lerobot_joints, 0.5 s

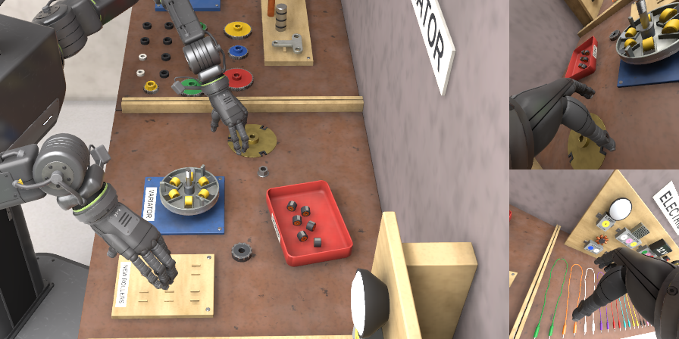R joints 141 54 -120 90 99 -71 32, 561 -307 342, 0 0 -100, 100 0 0, 81, tips 13 -10 103, 18 89 104, 3 90 105, -11 90 102, -24 88 86. L joints 113 84 -127 129 65 -44 28, 432 282 55, 0 0 -100, -90 43 0, 81, tips 12 10 103, 20 -88 105, 5 -88 105, -9 -33 56, -18 -33 50. Torso joints 633. Base. Camera 979 -905 1235, -27 66 -70, 92 39 1
{"right_j1.pos": 140.8, "right_j2.pos": 53.8, "right_j3.pos": -120.1, "right_j4.pos": 89.7, "right_j5.pos": 98.6, "right_j6.pos": -71.4, "right_j7.pos": 32.3, "right_grip.pos": 100, "right_thumb_x.pos": 12.5, "right_thumb_y.pos": -10.4, "right_thumb_z.pos": 103.3, "right_index_x.pos": 17.7, "right_index_y.pos": 89.0, "right_index_z.pos": 104.3, "right_middle_x.pos": 3.3, "right_middle_y.pos": 89.6, "right_middle_z.pos": 105.3, "right_ring_x.pos": -10.5, "right_ring_y.pos": 89.9, "right_ring_z.pos": 102.2, "right_little_x.pos": -23.7, "right_little_y.pos": 87.8, "right_little_z.pos": 85.8, "left_j1.pos": 112.6, "left_j2.pos": 84.5, "left_j3.pos": -126.6, "left_j4.pos": 129.1, "left_j5.pos": 65.5, "left_j6.pos": -43.6, "left_j7.pos": 28.4, "left_grip.pos": 100, "left_thumb_x.pos": 12.3, "left_thumb_y.pos": 9.9, "left_thumb_z.pos": 103.4, "left_index_x.pos": 20.2, "left_index_y.pos": -88.0, "left_index_z.pos": 104.7, "left_middle_x.pos": 5.4, "left_middle_y.pos": -87.9, "left_middle_z.pos": 105.5, "left_ring_x.pos": -8.7, "left_ring_y.pos": -33.5, "left_ring_z.pos": 55.8, "left_little_x.pos": -18.1, "left_little_y.pos": -33.1, "left_little_z.pos": 49.7, "t1.pos": 633.5, "forward.pos": 0.0, "left.pos": 0.0, "turn_left.pos": 0.0}

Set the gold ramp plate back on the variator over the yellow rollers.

{"right_j1.pos": 140.8, "right_j2.pos": 53.8, "right_j3.pos": -120.1, "right_j4.pos": 89.7, "right_j5.pos": 98.6, "right_j6.pos": -71.4, "right_j7.pos": 32.3, "right_grip.pos": 100, "right_thumb_x.pos": 12.5, "right_thumb_y.pos": -10.3, "right_thumb_z.pos": 103.3, "right_index_x.pos": 17.8, "right_index_y.pos": 89.0, "right_index_z.pos": 104.3, "right_middle_x.pos": 3.3, "right_middle_y.pos": 89.6, "right_middle_z.pos": 105.3, "right_ring_x.pos": -10.6, "right_ring_y.pos": 89.9, "right_ring_z.pos": 102.2, "right_little_x.pos": -23.7, "right_little_y.pos": 87.8, "right_little_z.pos": 85.8, "left_j1.pos": 113.2, "left_j2.pos": 87.4, "left_j3.pos": -124.0, "left_j4.pos": 117.6, "left_j5.pos": 81.2, "left_j6.pos": -43.0, "left_j7.pos": 7.4, "left_grip.pos": 62, "left_thumb_x.pos": 12.3, "left_thumb_y.pos": -4.5, "left_thumb_z.pos": 104.7, "left_index_x.pos": 20.0, "left_index_y.pos": -66.3, "left_index_z.pos": 105.8, "left_middle_x.pos": 5.3, "left_middle_y.pos": -64.9, "left_middle_z.pos": 105.5, "left_ring_x.pos": -8.7, "left_ring_y.pos": -33.9, "left_ring_z.pos": 55.4, "left_little_x.pos": -17.3, "left_little_y.pos": -32.4, "left_little_z.pos": 50.4, "t1.pos": 633.5, "forward.pos": 0.0, "left.pos": -0.1, "turn_left.pos": 0.0}
